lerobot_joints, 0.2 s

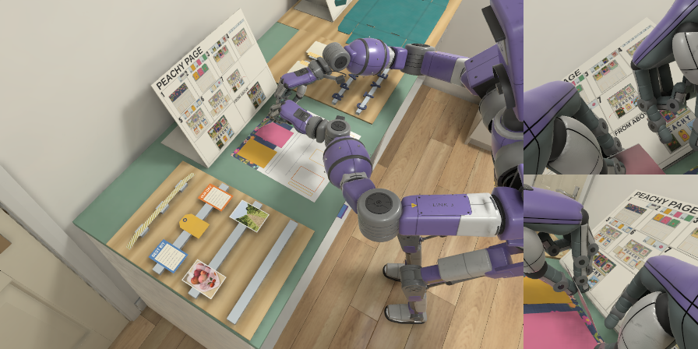R joints 72 54 -35 94 72 -41 4, 640 -233 63, 31 33 -89, 86 30 41, 9, tips 15 29 125, 15 63 126, 6 44 75, -10 40 66. L joints 107 8 -96 83 -10 -51 96, 660 -165 80, 64 -30 -71, -64 30 -71, 0, tips 15 -38 125, 23 -49 125, 6 -52 125, -10 -41 61. Torso joints 363. Base. Camera 581 652 947, 8 -56 -82, -99 -15 0
{"right_j1.pos": 72.1, "right_j2.pos": 53.6, "right_j3.pos": -35.0, "right_j4.pos": 94.1, "right_j5.pos": 71.8, "right_j6.pos": -40.6, "right_j7.pos": 3.6, "right_grip.pos": 10, "right_thumb_x.pos": 14.9, "right_thumb_y.pos": 29.2, "right_thumb_z.pos": 124.6, "right_index_x.pos": 15.1, "right_index_y.pos": 63.3, "right_index_z.pos": 125.7, "right_middle_x.pos": 6.2, "right_middle_y.pos": 43.7, "right_middle_z.pos": 74.8, "right_ring_x.pos": -9.9, "right_ring_y.pos": 40.4, "right_ring_z.pos": 65.9, "left_j1.pos": 107.4, "left_j2.pos": 8.1, "left_j3.pos": -96.0, "left_j4.pos": 82.9, "left_j5.pos": -10.1, "left_j6.pos": -50.7, "left_j7.pos": 95.6, "left_grip.pos": 0, "left_thumb_x.pos": 14.9, "left_thumb_y.pos": -38.0, "left_thumb_z.pos": 124.8, "left_index_x.pos": 23.2, "left_index_y.pos": -49.3, "left_index_z.pos": 125.3, "left_middle_x.pos": 5.9, "left_middle_y.pos": -51.6, "left_middle_z.pos": 125.5, "left_ring_x.pos": -10.0, "left_ring_y.pos": -41.1, "left_ring_z.pos": 61.1, "t1.pos": 362.7, "forward.pos": 0.0, "left.pos": 0.0, "turn_left.pos": 0.0}

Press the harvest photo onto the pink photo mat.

{"right_j1.pos": 72.1, "right_j2.pos": 53.6, "right_j3.pos": -35.0, "right_j4.pos": 94.1, "right_j5.pos": 71.9, "right_j6.pos": -40.6, "right_j7.pos": 3.6, "right_grip.pos": 10, "right_thumb_x.pos": 14.9, "right_thumb_y.pos": 29.0, "right_thumb_z.pos": 124.6, "right_index_x.pos": 14.7, "right_index_y.pos": 64.0, "right_index_z.pos": 125.7, "right_middle_x.pos": 6.1, "right_middle_y.pos": 43.5, "right_middle_z.pos": 74.7, "right_ring_x.pos": -9.9, "right_ring_y.pos": 40.4, "right_ring_z.pos": 66.0, "left_j1.pos": 107.4, "left_j2.pos": 8.2, "left_j3.pos": -96.0, "left_j4.pos": 83.0, "left_j5.pos": -10.3, "left_j6.pos": -50.6, "left_j7.pos": 95.6, "left_grip.pos": 0, "left_thumb_x.pos": 15.4, "left_thumb_y.pos": -43.2, "left_thumb_z.pos": 123.5, "left_index_x.pos": 23.6, "left_index_y.pos": -50.7, "left_index_z.pos": 125.5, "left_middle_x.pos": 6.2, "left_middle_y.pos": -50.0, "left_middle_z.pos": 124.7, "left_ring_x.pos": -10.0, "left_ring_y.pos": -41.1, "left_ring_z.pos": 61.0, "t1.pos": 362.7, "forward.pos": 0.0, "left.pos": -0.1, "turn_left.pos": 0.0}
